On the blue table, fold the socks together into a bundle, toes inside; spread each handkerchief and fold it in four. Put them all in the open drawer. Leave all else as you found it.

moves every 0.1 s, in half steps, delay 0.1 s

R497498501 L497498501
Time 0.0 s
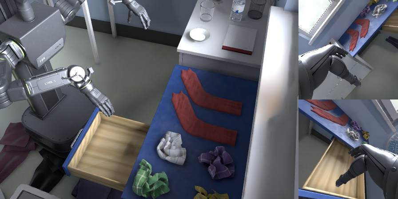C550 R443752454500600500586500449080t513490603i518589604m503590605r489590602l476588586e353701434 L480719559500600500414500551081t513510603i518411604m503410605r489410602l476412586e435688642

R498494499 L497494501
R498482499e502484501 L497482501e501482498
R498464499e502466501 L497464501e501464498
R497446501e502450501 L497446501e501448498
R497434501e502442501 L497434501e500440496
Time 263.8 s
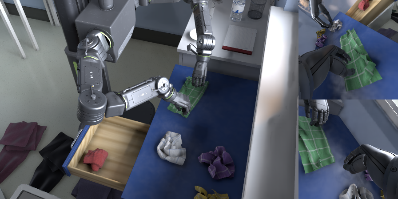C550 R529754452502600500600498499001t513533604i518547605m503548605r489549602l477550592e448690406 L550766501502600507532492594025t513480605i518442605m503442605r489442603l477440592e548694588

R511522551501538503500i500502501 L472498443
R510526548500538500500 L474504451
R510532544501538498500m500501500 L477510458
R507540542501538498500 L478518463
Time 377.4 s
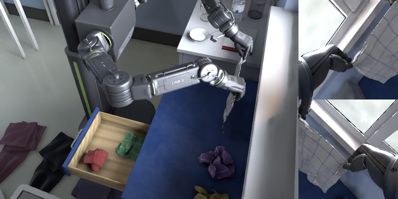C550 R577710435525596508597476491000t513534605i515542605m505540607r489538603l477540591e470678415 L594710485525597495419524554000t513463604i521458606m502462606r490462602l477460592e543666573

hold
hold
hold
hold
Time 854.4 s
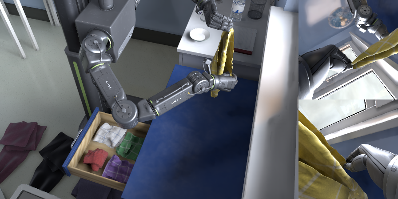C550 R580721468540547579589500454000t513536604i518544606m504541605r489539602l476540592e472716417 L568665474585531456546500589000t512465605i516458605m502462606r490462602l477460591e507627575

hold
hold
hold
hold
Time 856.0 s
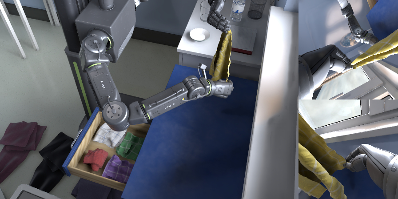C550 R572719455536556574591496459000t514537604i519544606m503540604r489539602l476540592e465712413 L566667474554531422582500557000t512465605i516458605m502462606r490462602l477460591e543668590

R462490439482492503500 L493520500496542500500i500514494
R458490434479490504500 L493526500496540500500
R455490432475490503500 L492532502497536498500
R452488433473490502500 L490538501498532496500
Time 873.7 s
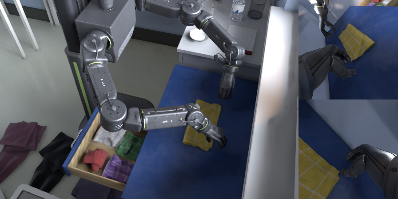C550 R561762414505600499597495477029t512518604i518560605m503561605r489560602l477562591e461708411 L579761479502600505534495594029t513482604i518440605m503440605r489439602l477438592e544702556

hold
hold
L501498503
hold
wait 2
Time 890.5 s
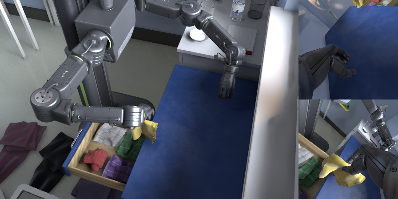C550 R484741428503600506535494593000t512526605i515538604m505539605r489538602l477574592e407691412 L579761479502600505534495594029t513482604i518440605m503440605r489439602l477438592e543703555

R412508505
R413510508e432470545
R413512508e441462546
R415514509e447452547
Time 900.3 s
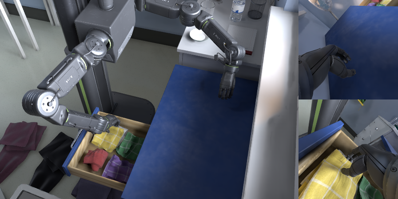C550 R444796457501600501535498594023t512521605i517558605m503556605r490557603l477560591e401692415 L579761479502600505534495594029t513482604i518440605m503440605r489439602l477438592e543703555

R499458497m500504501
R499448490503502499500
R499442478506504499500m500502500
R498438466503506499500m500499500
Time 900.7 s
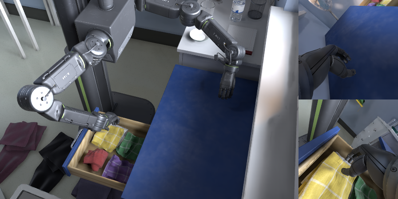C550 R444790457501600502535498594025t512521605i517558605m503559606r490557603l477560591e396688417 L579761479502600505534495594029t513482604i518440605m503440605r489439602l477438592e543703555

R499436455503506499500m500498499
R502438447500506500500
R504446448500506500500
R504458455
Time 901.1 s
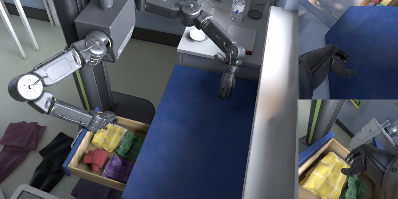C550 R444780450501600503538496592024t512521605i517558605m503558605r490557603l477560591e388682424 L579761479502600505534495594029t513482604i518440605m503440605r489439602l477438592e543703555

R504472467
hold
hold
hold
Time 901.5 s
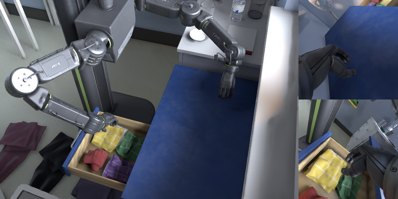C550 R445774444501600503540497592024t512521605i517558605m503558605r490557603l477560591e385680427 L579761479502600505534495594029t513482604i518440605m503440605r489439602l477438592e543703555

hold
R502498489
R504498474500498500500
R509500454
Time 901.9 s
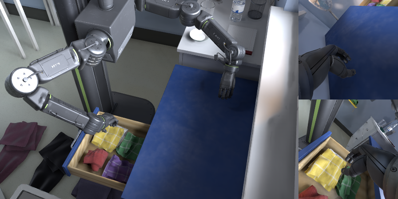C550 R445774443501600503540497592024t512521605i517558605m503558605r490557603l477560591e385680427 L579761479502600505534495594029t513482604i518440605m503440605r489439602l477438592e543703555

R512502442
R515504434500498500500
R514506431498496499500
R515508430
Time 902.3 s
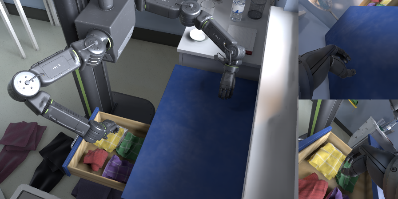C550 R447775433501600504538496592024t512521605i517558605m503558605r490557603l477560591e387682425 L579761479502600505534495594029t513482604i518440605m503440605r489439602l477438592e543703555

R515510430498496499500
R515512430
R514516431500496500500
R514520431498496499500
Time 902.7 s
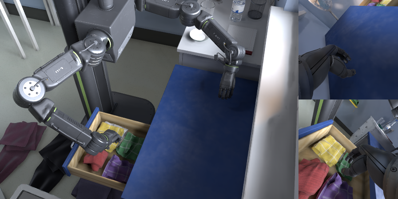C550 R450776421502600504537496593024t512521605i517558605m503558605r490557603l477560591e391686421 L579761479502600505534495594029t513482604i518440605m503440605r489439602l477438592e543703555

R514524436497496501500
R513530437497496501500
R512538442497496501500
R509548454
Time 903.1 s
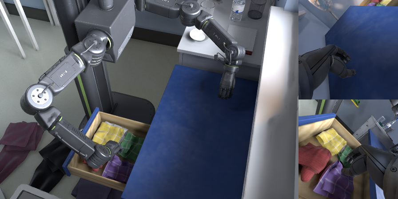C550 R452781410501600504534496594024t512521605i517558605m503558605r490557603l477560591e398690416 L579761479502600505534495594029t513482604i518440605m503440605r489439602l477438592e543703555

R507558466
R503566480497498501500
R501568491
R499558497
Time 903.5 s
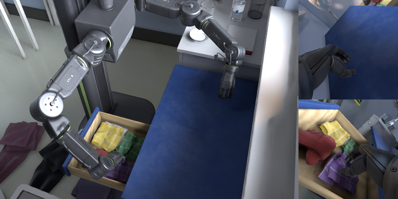C550 R453791404501600503533497594024t512521605i517558605m503558605r490557603l477560591e406695412 L579761479502600505534495594029t513482604i518440605m503440605r489439602l477438592e543703555

R498544499
R497526501
hold
hold
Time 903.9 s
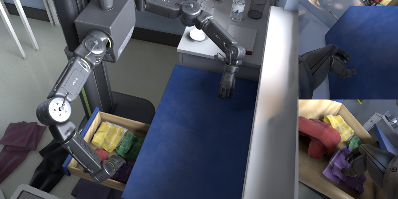C550 R453798404501600503533497594024t512521605i517558605m503558605r490557603l477560591e412698410 L579761479502600505534495594029t513482604i518440605m503440605r489439602l477438592e544703555

hold
R501498503
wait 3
R499500502
hold
R499502502
hold
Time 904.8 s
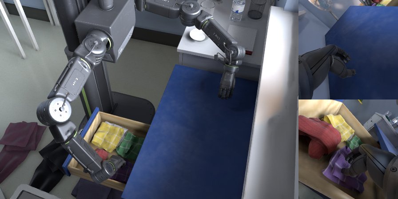C550 R453799404501600503533497594024t512521605i517558605m503558605r490557603l477560591e412698410 L579761479502600505534495594029t513482604i518440605m503440605r489439602l477438592e543703555

hold
R499500502
hold
R499500502
hold
Ri500500501
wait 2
Ri501499500
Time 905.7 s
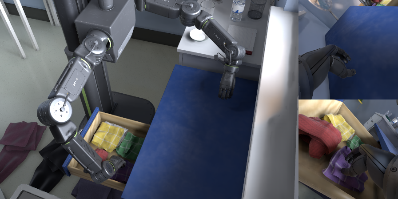C550 R453799404501600503533497594024t512521605i517558606m503558605r490557603l477560591e412699410 L579761479502600505534495594029t513482604i518440605m503440605r489439602l477438592e543703555

Rt500496500i501505500m500505501r500505500l500505500
R501500506t500490500i501512500m500510501r500511500l501507500
R502500508t500485500i500520499m500515500r500512500l500515500
R502500508t500482500i500520499m500517500r500515500l500516498
R502500508t500484499i499515499m500516499r500516499l500514497
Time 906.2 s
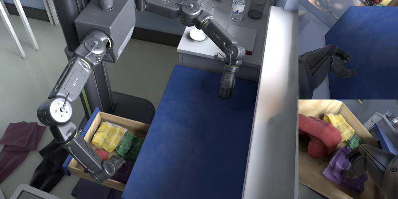C550 R453799404501600503533497594042t512513605i518568606m503566606r490566603l477568592e412699410 L579761479502600505534495594029t513482604i518440605m503440605r489439602l477438592e543703555

R501500510t500489500i499507500l500508497
R501502510
R501502510
R503502511
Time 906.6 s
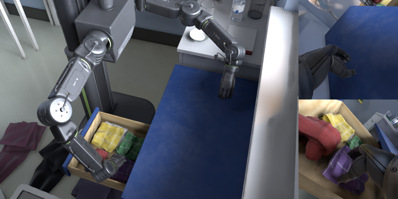C550 R454800406501600502533497594073t512497605i517582605m503582605r490582602l477582589e412699410 L579761479502600505534495594029t513482604i518440605m503440605r489439602l477438592e543703555

hold
R504500509
R502500508
R501500510t501502500i501501500
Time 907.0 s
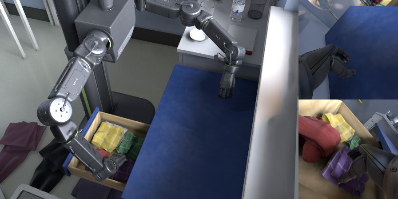C550 R454800407501600502533498594074t512495605i517582606m503582605r490582602l477582589e412699410 L579761479502600505534495594029t513482604i518440605m503440605r489439602l477438592e543703555

R501500510
R501500510
R503500511
R503500511i500501499
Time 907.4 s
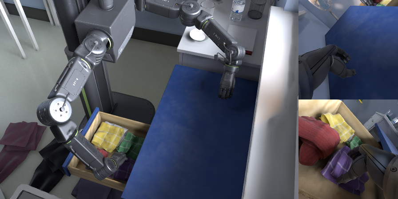C550 R454800408501600502533498594073t513496604i518582606m503582605r490582602l477582589e412699410 L579761479502600505534495594029t513482604i518440605m503440605r489439602l477438592e543703555

hold
R502500508
Rt500502500
Rt500503500
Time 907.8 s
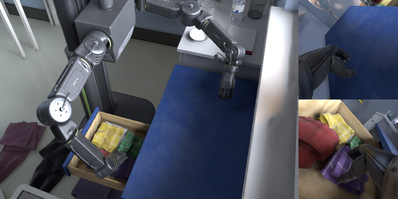C550 R455800409501600502533498594074t513496604i518582605m503582605r490582602l477582589e412698410 L579761479502600505534495594029t513482604i518440605m503440605r489439602l477438592e543703555

Ri499500500
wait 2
R499486502
R497472501
R498454499t500501501
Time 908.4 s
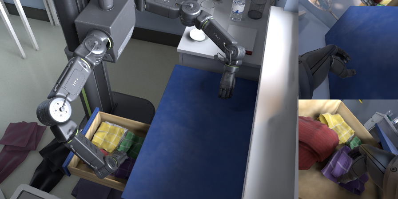C550 R455800410501600502533498594072t513497604i517582605m503582605r490582602l477582589e412698410 L579761479502600505534495594029t513482604i518440605m503440605r489439602l477438592e543703555

R498440499t500499500
R500430504501502498500t500498500
R499428506503504499500
R498428508503508499500
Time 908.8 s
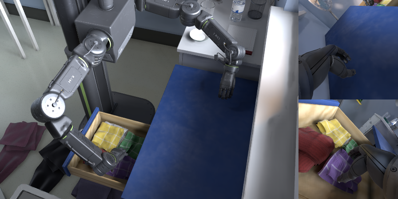C550 R455791409501600502533497594072t513497605i517582605m503582605r490582602l477582589e406695412 L579761479502600505534495594029t513482604i518440605m503440605r489439602l477438592e543703555

R498428511506510499500
R500428512504512498500
R502428513504512498500
R503428514503512499500
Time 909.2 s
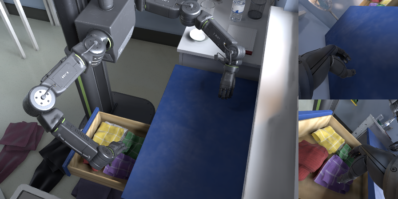C550 R455779411502600504538495593073t513496604i517582605m503582605r490582602l477582589e399690416 L579761479502600505534495594029t513482604i518440605m503440605r489439602l477438592e543703555

R505430515503514499500
R508430514503516499500
R508432514503518499500
R506442513503516499500
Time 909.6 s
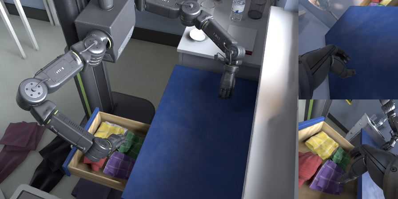C550 R456768413503600505545494589073t513496604i517582605m503582605r490582602l477582589e393686420 L579761479502600505534495594029t513482604i518440605m503440605r489439602l477438592e543703555

R505456510503512499500
R504472509
R501486506
hold
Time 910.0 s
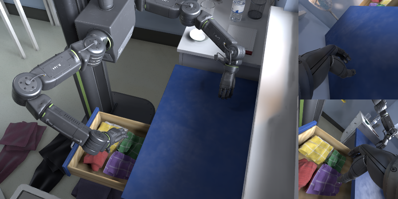C550 R457760414504600506551493586073t513496604i517582605m503582605r490582602l477582589e390684423 L579761479502600505534495594029t513482604i518440605m503440605r489439602l477438592e543703555

hold
hold
R515484498500506500500t500495499i501504500m500505500r500505500l500504498 L498490503499500502500t500506500i500494500m500494500r500494500l500494500
R533470492501512498500t500493499i501507500m500507501l500506497 L496482507496502502500t500511500i500489500m500488500r500489500l500488500
R556452485499522497500r500505500 L495470511493502503500t500516500i500484500m500484500r500485500l500484499
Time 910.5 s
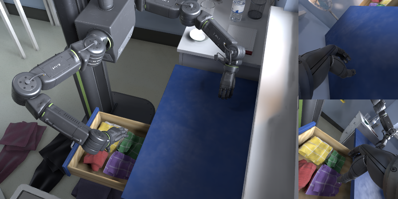C550 R458759414504600507552492585075t513496604i517583605m503583605r490583602l477583588e389684423 L579761479502600505534495594031t513483605i518439605m503439605r489438602l477437592e543703555

R574440482499528497500r500504500 L493462515492502502500t500518500i500482500m500482500r500484500l500485496
R588436479501532498500 L491456518489502503500t500518499i500485500m500482500r500484500l500486495
R597438480501534498500 L489454521488504504500t500514498i500489499m500486500r500486500
R602444479501538498500 L487454525487504506500i500493499l500496498
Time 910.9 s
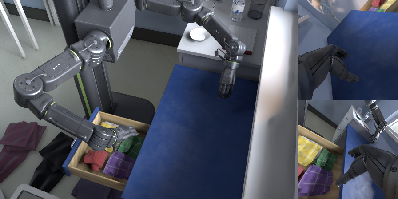C550 R469750411505600506563492577080t513489603i518587605m503589606r490590602l477588586e392684421 L578756481500600501536499593072t513503605i518418606m503418605r489419602l476418589e545700560

R607450479499540497500 L485454528487506506500t500503499l500498499
R609456480499540497500 L481454531487506506500
R609460483498540499500 L477454533486508508500r500499500
R610464485500542500500 L476454535484508507500
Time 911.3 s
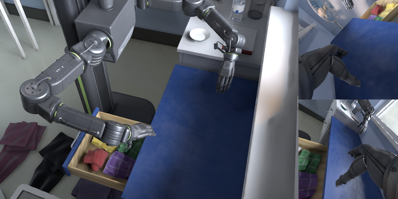C550 R486742407507600505578491562080t513489603i518587605m503589606r490590602l477588586e399686416 L576748485497600493538507592081t513510603i518411604m503410605r489411602l476413586e548698569

R611468488499542497500 L476454535484508507500
R608470492499542497500 L475454536484508507500
R604474496499540497500 L474456535485508509500
R588480498498536499500 L476464532486508508500
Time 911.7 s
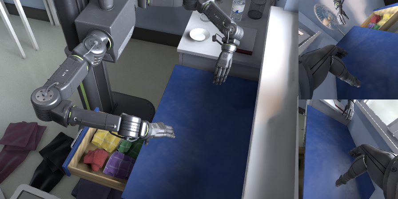C550 R504737405508600504590491542080t513489603i518587605m503589606r490590602l477588586e409690411 L572741490493599485542516589081t513510603i518411604m503410605r489410602l476412586e549697579

R567486499498528499500 L480472525490506505500
R539492501 L488482516493504503500
hold
R505498503
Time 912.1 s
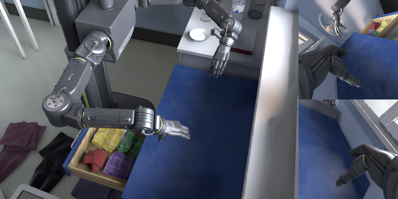C550 R516734404508600502596491526080t513489603i518587605m503589606r490590602l477588586e418694408 L569736494490597479544524587081t513510603i518411604m503410605r489410602l476412586e549697586

hold
hold
hold
hold
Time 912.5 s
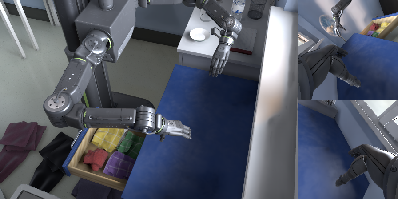C550 R517734404509600502596491525080t513489603i518587605m503589606r490590602l477588586e419695408 L568735494489597478544524586081t513510603i518411604m503410605r489410602l476412586e549697586

hold
hold
hold
hold
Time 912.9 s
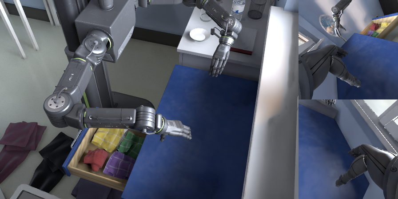C550 R517734404509600502596491525080t513489603i518587605m503589606r490590602l477588586e419695408 L568735494489597478544524586081t513510603i518411604m503410605r489410602l476412586e549697586

hold
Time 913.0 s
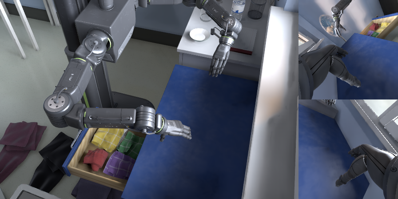C550 R517734404509600502596491525080t513489603i518587605m503589606r490590602l477588586e419695408 L569735494489597478544524586081t513510603i518411604m503410605r489410602l476412586e549697586

hold
hold
hold
hold
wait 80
done
